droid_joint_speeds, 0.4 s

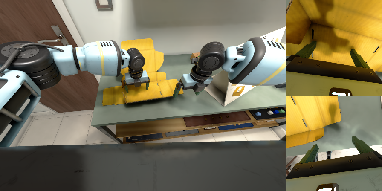R joints 117 51 -95 115 89 -85 56, 454 -224 78, 1 1 -100, 15 -99 -1, 110. L joints 117 11 -107 78 95 -74 76, 539 26 15, 0 0 -100, 16 -99 0, 110. Torso joints 414. Base. Head -1 55. Camera 179 -2 470, 57 -1 -82, -2 -100 0

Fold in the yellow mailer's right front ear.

[-0.04, 0.06, -0.01, 0.01, -0.04, 0.03, -0.05, 0.00, -0.01, 0.00, -0.01, -0.01, -0.01, 0.01, -0.01, 0.00, 0.000, 0.000, 0.000, 0.000, 0.00, 0.00]
